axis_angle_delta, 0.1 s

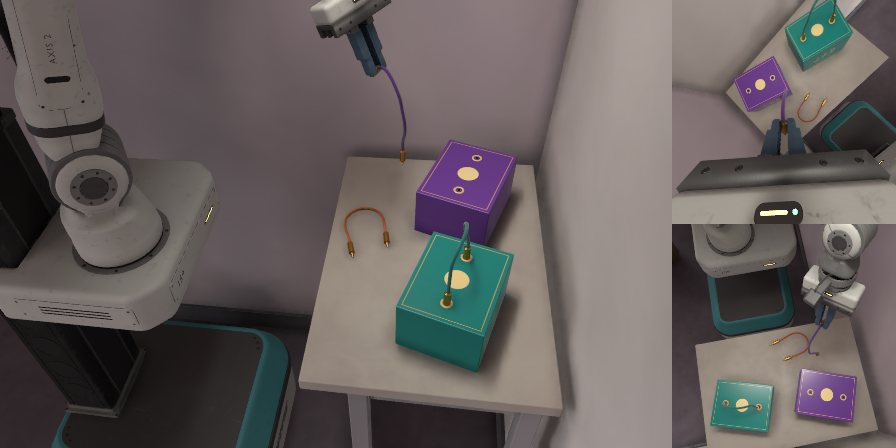R 479 195 1017, 36 -13 -92, -64 -76 -14, 9. Camera 575 -630 1498, -15 69 -71, 99 15 -6

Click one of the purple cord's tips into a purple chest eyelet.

position: 3.7 0.5 2.8; rotation: -0.69 -0.42 0.59 10.1; gripper: 0.0
